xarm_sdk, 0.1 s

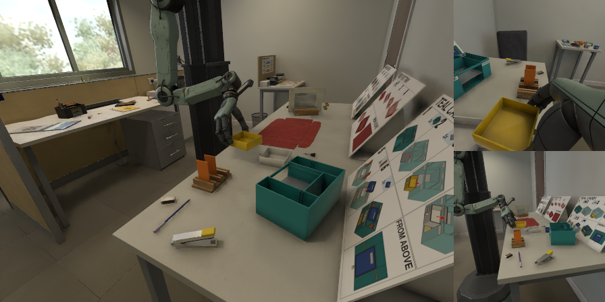R 160 356 864, 8 48 -87, 98 -18 -1, 89, tips 20 3 149, 30 111 150, 8 110 150, -13 51 67. Base. Camera 820 756 1154, -75 -52 -41, -55 84 -7
arm.set_servo_cartesian([159.9, 355.6, 863.7, -179.6, -29.3, 79.3])
arm.set_gripper_position(656)
arm.move_thumb(19.8, 2.6, 149.1)
arm.move_index(30.1, 110.6, 150.3)
arm.move_middle(7.8, 110.5, 149.7)
arm.move_ring(-13.4, 51.2, 67.2)
base.move(0.0, 0.0, 0.0)

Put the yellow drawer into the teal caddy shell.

arm.set_servo_cartesian([201.7, 389.2, 869.6, -180.1, -29.5, 79.5])
arm.set_gripper_position(549)
arm.move_thumb(20.7, 27.7, 148.2)
arm.move_index(29.5, 98.3, 151.2)
arm.move_middle(8.3, 97.2, 148.8)
arm.move_ring(-13.3, 50.5, 67.6)
